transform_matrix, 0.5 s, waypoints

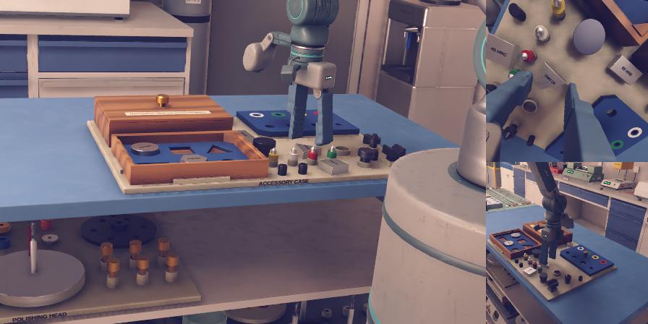R 476 275 47, 0 0 -100, 70 71 1, 57. Base. Camera -906 343 455, 94 2 -33, 5 -100 8
matrix: -0.713 0.701 0.003 0.476 0.701 0.713 0.005 0.275 0.001 0.005 -1.000 0.047; gripper: 0.057
base: 0.000 0.000 0.000

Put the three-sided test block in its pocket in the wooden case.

matrix: -0.718 0.696 0.003 0.475 0.696 0.718 0.006 0.274 0.002 0.007 -1.000 0.028
base: 0.000 0.001 0.000
